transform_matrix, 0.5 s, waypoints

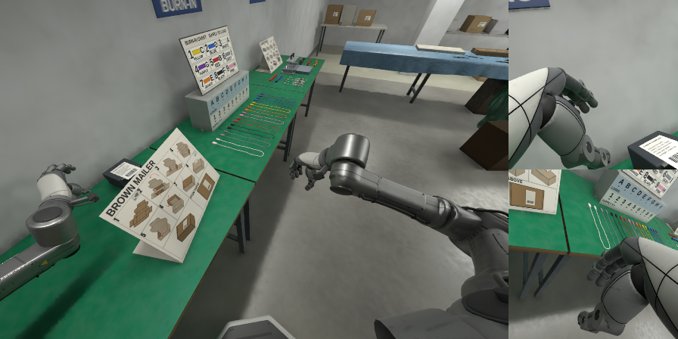R 540 -236 988, 0 0 -100, 93 37 0, 48, tips 13 19 134, 25 83 135, 6 83 135, -11 84 131. L 637 526 1010, 74 17 -65, -48 -54 -69, 65, tips 12 -10 134, 24 -91 135, 6 -92 135, -12 -92 131. Base. Head -8 45. Camera 135 -11 1481, 70 -10 -71, -14 -99 0
right matrix: -0.373 0.928 0.000 0.540 0.928 0.373 0.001 -0.236 0.001 0.001 -1.000 0.988; gripper: 0.048; thumb: 0.013 0.019 0.134; index: 0.025 0.083 0.135; middle: 0.006 0.083 0.135; ring: -0.011 0.084 0.131
left matrix: 0.465 -0.484 0.741 0.637 -0.825 -0.540 0.165 0.526 0.320 -0.689 -0.650 1.010; gripper: 0.065; thumb: 0.012 -0.010 0.134; index: 0.024 -0.091 0.135; middle: 0.006 -0.092 0.135; ring: -0.012 -0.092 0.131
base: 0.000 0.000 0.000
head: -0.141 0.784

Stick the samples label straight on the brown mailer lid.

right matrix: -0.373 0.928 0.000 0.540 0.928 0.373 0.000 -0.237 0.000 0.000 -1.000 0.965; thumb: 0.014 0.019 0.134; index: 0.025 0.082 0.135; middle: 0.006 0.083 0.136
left matrix: 0.465 -0.484 0.741 0.637 -0.825 -0.540 0.166 0.527 0.320 -0.689 -0.651 0.987; gripper: 0.064; thumb: 0.012 -0.011 0.135
